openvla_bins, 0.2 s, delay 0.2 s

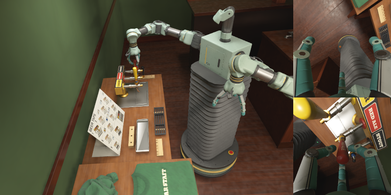R -90 -281 1692, 7 75 65, -47 -55 69, 36, tips 0 -26 146, 22 13 146, -22 13 146. L 431 31 1074, 8 76 65, -100 4 8, 142, tips 0 82 147, 71 -41 147, -71 -41 147. Base. Camera 1204, -8 -76 -65

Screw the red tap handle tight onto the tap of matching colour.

128 128 128 126 111 114 64 128 128 128 128 128 128 128 128 128 128 128 128 128 128 128 255 128 128 128 128 128 128 128 128 128 128 128 128
